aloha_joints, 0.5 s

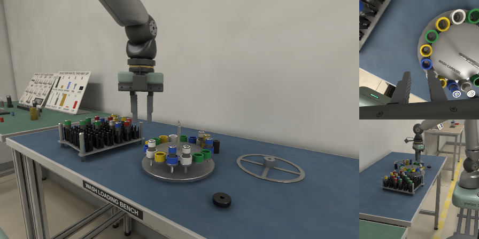R joints -31 3 -23 117 1 60 -30, 424 58 138, 0 0 -100, 60 -80 0, 27. Torso joints 437. Camera 63 -293 243, 82 53 -21, 55 -84 3
[-0.549, 0.052, -0.410, 2.036, 0.023, 1.056, -0.516, 0.24, 0.437]

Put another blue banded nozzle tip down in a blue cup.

[-0.729, 0.199, -0.397, 1.864, 0.087, 1.095, -0.363, 0.24, 0.436]
